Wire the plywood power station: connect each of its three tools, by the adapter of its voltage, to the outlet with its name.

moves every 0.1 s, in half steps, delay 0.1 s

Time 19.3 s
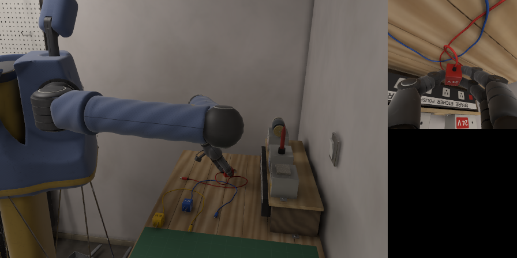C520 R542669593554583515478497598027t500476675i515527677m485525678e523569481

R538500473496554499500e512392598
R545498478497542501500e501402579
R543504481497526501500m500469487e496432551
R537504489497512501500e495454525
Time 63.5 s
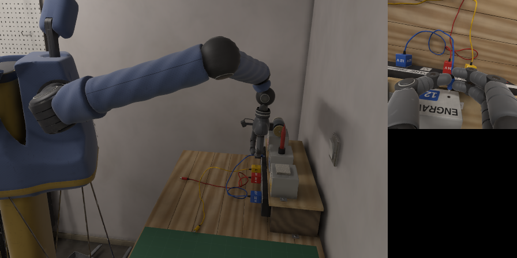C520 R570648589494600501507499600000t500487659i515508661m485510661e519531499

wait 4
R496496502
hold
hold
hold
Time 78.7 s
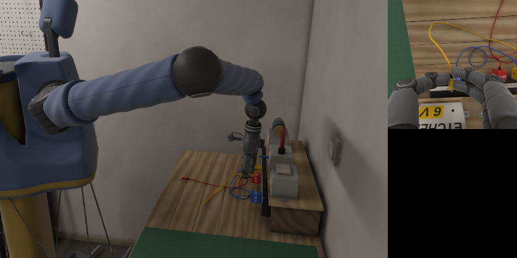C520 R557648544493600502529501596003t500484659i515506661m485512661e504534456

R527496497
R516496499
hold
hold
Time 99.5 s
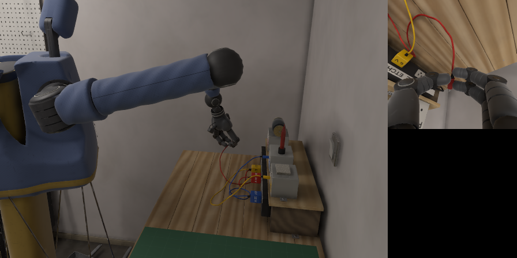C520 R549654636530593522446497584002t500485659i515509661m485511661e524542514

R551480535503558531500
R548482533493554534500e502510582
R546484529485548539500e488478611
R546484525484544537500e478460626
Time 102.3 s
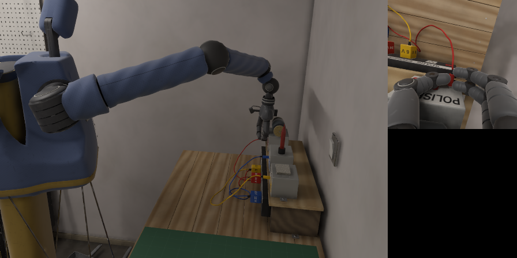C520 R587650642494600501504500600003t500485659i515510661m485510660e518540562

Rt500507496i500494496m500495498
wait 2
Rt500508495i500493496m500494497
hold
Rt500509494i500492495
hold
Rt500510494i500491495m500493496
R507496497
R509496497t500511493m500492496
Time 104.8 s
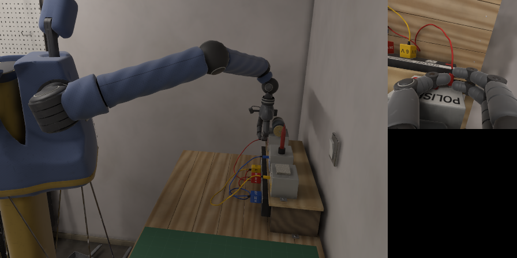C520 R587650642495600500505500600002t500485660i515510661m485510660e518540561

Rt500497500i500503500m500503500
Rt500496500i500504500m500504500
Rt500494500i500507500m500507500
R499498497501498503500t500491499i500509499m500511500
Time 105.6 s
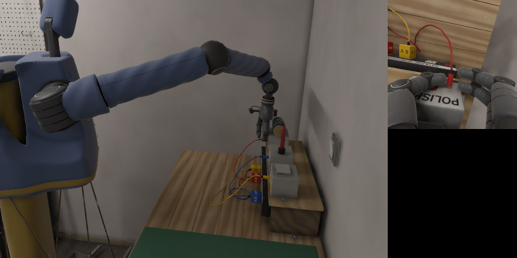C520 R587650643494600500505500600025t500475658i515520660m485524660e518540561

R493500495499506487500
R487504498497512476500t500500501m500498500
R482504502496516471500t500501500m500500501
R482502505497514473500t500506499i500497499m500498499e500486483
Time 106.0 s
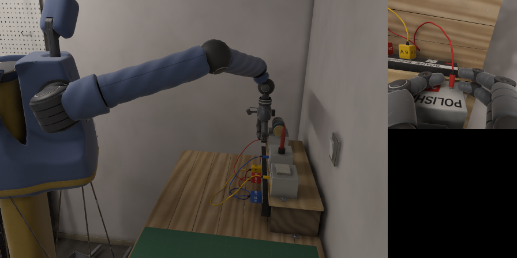C520 R586651642507600499512501599026t500473659i515521660m485521660e519537554

R488500506499508484500t500502500i500499500m500499500
Rt500503499i500498499m500498499
Rt500500501i500501500m500500501
Rt500502500
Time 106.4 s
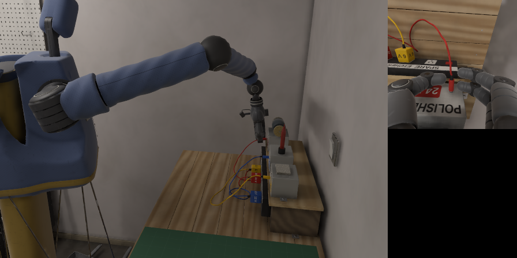C520 R585652643517599497517500598021t500476658i515519660m485520660e519536553

R498496499500498500500
R496496499499496497500t500501500
R496498502501498496500
R496498502
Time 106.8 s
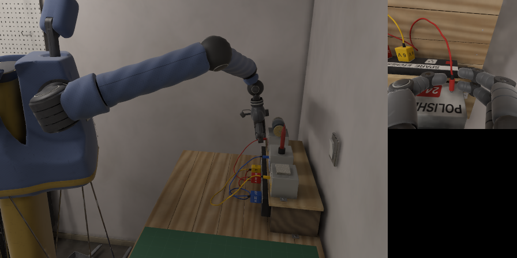C520 R585652642518598497516500599020t500478658i515520660m485521661e519535552

hold
Rt500502500i500499500m500498499
Rt500505500i500496500m500494499
hold
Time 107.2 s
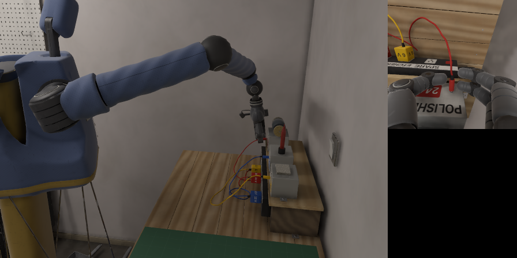C520 R585652642518598498516500599017t500480658i515519660m485519660e519535552

Rt500504500i500496500m500495500
Rt500503500i500496500m500496500
Rt500503500i500496500m500496500
Rt500500501i500496500m500501500
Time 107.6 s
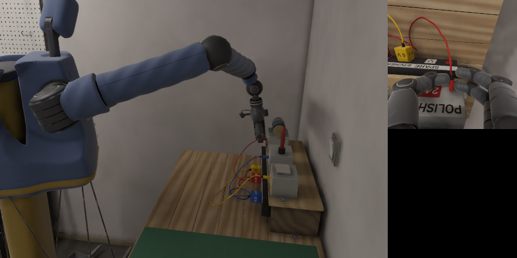C520 R585652642518598498516500599008t500483659i515515660m485514660e519535552

Rt500498500i500496500m500501500
Ri500496501
Ri500496501
Rt500502499i500500499m500499499
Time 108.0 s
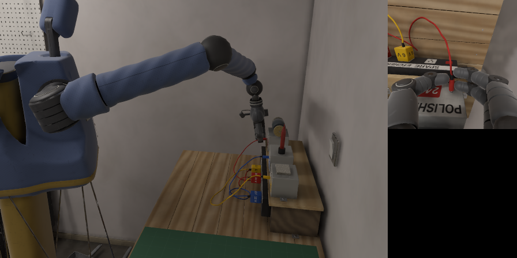C520 R585652642518598498516500599008t500482659i515510661m485515660e519535552

Rt500511495i500494496m500492496
Rt500518490i500489492m500486493
Rt500520488i500486491m500483491
Ri500486492m500483491
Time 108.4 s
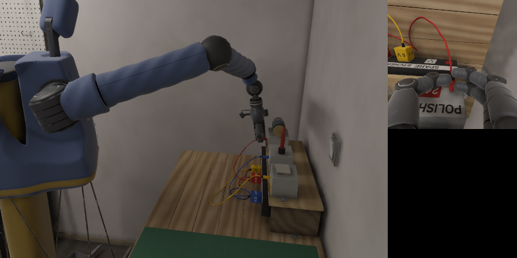C520 R585652642518598498516500599000t500488656i515507658m485513659e519535552

Rt500517489
Rm500482491
Rt500514492i500489494m500485493
Rt500513493i500491495m500486494
Rt500515491i500489493m500484492
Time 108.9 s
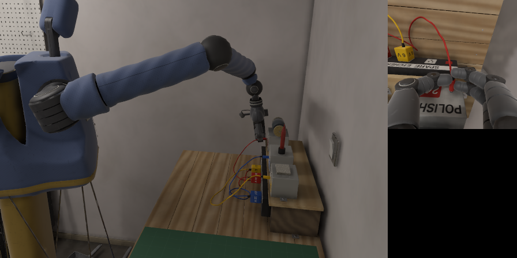C520 R585652642518598498516500599000t500488657i515506659m485513660e519535552

Rt500517489i500486492m500482490
Rt500518488i500485491m500481489
R499496502501498506500
R498492499503498514500
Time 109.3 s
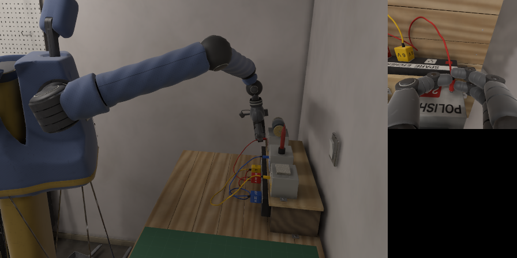C520 R585652642518598498516500599000t500488657i515506659m485513660e519535552

R498490499504500519500t500519488
R500490500504500522500
R503490499503500517500
R508492498502500511500
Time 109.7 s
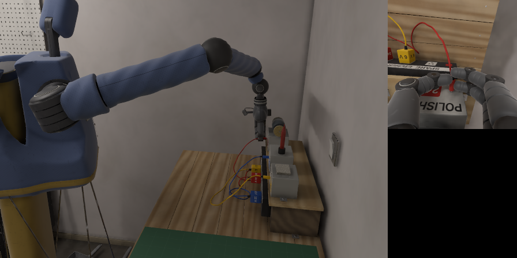C520 R584650642504600501515499599000t500489657i515506659m485513660e519538554

R512496496
R514498497
R511498498
hold
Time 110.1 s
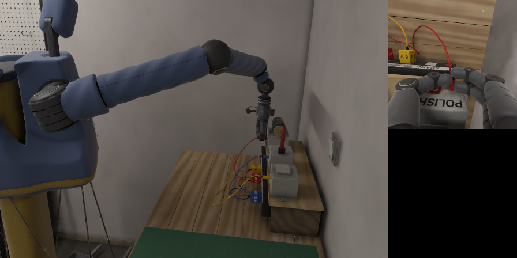C520 R586650642500600501515499599000t500489658i515506659m485513661e519539555

hold
hold
R504496498
R501496498m500481489
R500496500t500512492i500493494m500487493
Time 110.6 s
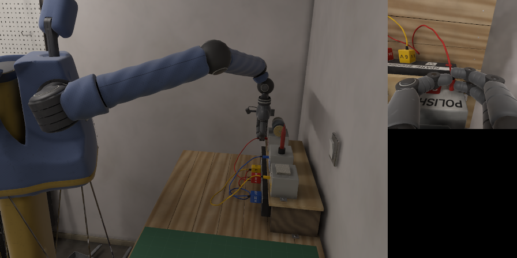C520 R586650642501600501515499599000t500489658i515506659m485513661e519539555

Rt500498499i500506499m500499497
Rt500488502i500515500m500508499
Rt500487503i500516501m500509500
Rt500488501i500513501m500510500
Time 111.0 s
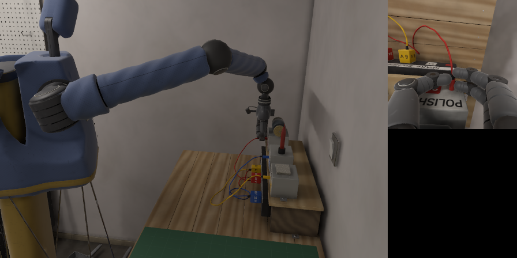C520 R586650642501600501515499599011t500482658i515515659m485517659e519539555

R494498501t500496500i500505501m500504501
Rm500501500
R494496501
R483488503
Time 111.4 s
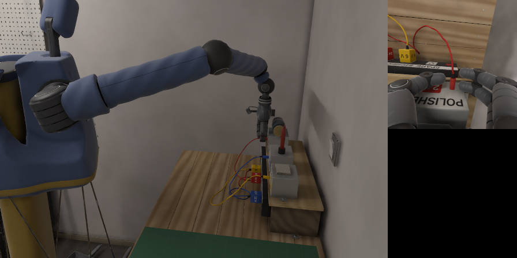C520 R586650642501600501515499599025t500475659i515523660m485523660e519539555

R469478506
R455466508499500497500
R444460510499500494500t500497500i500504500m500504500e492466487
R433452512496500488500t500488500i500512500m500512500
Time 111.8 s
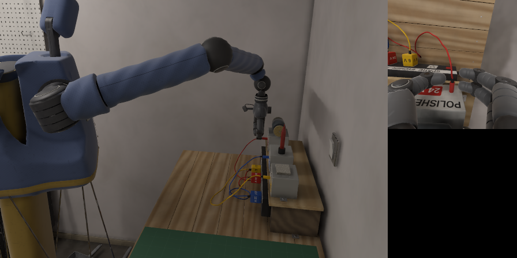C520 R579645643502600501515499599025t500475659i515523660m485523660e518533550

R422450514495500479500t500486507i500520513m500520513
R414446516494502469500t500482516i500517516m500517516
R414446516495502462500t500488514e468432507
R419450515493500464500i500504505m500504505e449412531
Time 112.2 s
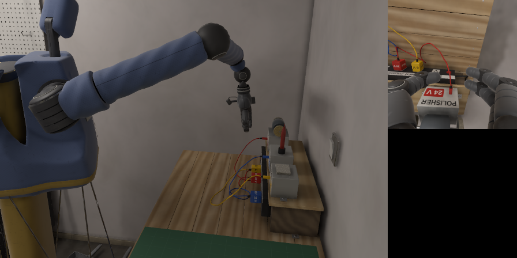C520 R563634646521598498516499599063t500458670i515543674m485543674e513519547

R429458514493500468500t500499502e446420543
R446468511494502477500e458446539
R461478507497502483500t500500499e464458534
R476484503498500489500t500499500e468464529
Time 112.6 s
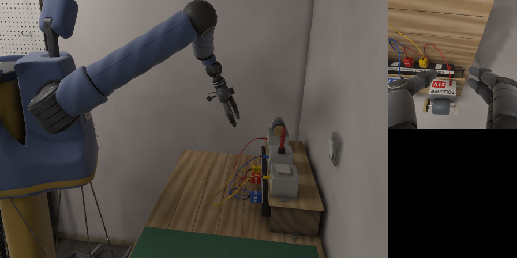C520 R550626648542590494516499599068t500454675i515545676m485545676e502503555

R484488501497500493500e474474523
R491494503e487488515
hold
hold
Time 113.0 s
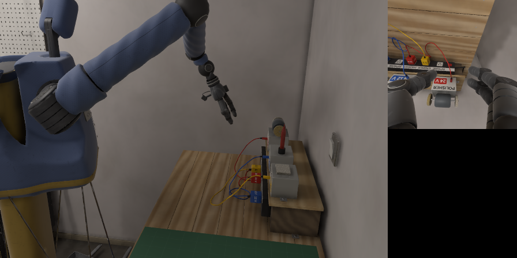C520 R547624648546588493516500599069t500453675i515545676m485545676e498499558

hold
R496496502
hold
hold
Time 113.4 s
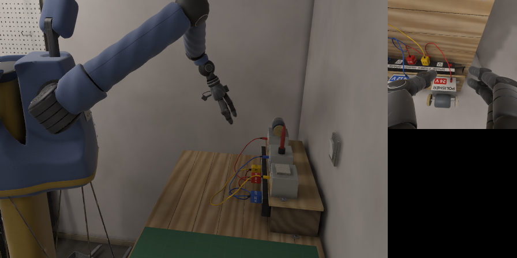C520 R547624648546588493516500599069t500453675i515545676m485545676e498499558

hold
hold
hold
hold
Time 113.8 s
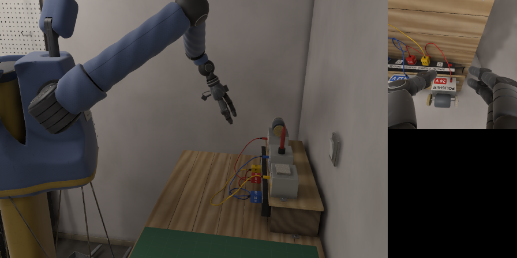C520 R547624648546588493516500599069t500453675i515545676m485545676e498499558

hold
hold
hold
hold
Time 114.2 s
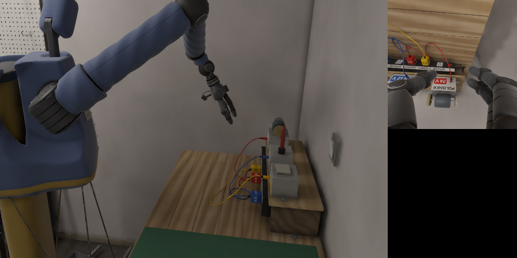C520 R547624648546588493516500599069t500453675i515545676m485545676e498499558

done
